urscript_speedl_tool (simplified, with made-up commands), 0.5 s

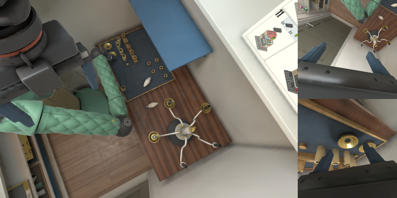R -271 1146 627, 19 87 46, -93 0 37, 81. L -146 282 68, -3 96 -29, 77 20 61, 110. Base. Camera 1215, 2 97 24, 100 -2 0

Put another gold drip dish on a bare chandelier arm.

right: speedl(in_tool([-0.004, 0.007, 0.014, 0.00, -0.01, 0.02]), a=5)
right: rq_move(68)
left: speedl(in_tool([-0.002, 0.000, 0.001, 0.00, 0.00, 0.00]), a=5)
left: rq_move(0)
set_base([0.000, 0.000, 0.000])
